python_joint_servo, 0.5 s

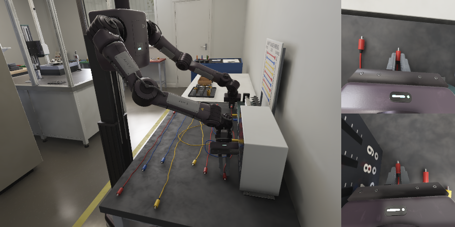R joints 39 18 -50 47 -26 -80 139, 578 -305 17, 9 -61 -78, -99 -15 0, 13. L joints 42 21 -31 30 -15 -68 114, 599 445 17, 0 50 -87, 100 0 0, 13. Torso joints 910. Base. Camera 574 -964 551, -28 88 -39, 96 28 -5
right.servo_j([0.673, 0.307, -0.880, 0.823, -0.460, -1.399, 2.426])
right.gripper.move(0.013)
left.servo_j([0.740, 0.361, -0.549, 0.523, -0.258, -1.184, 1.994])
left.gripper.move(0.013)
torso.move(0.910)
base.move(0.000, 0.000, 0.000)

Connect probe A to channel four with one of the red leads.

right.servo_j([0.628, 0.371, -0.813, 0.999, -0.539, -1.471, 2.411])
right.gripper.move(0.000)
left.servo_j([0.664, 0.440, -0.505, 0.752, -0.395, -1.279, 2.059])
left.gripper.move(0.000)
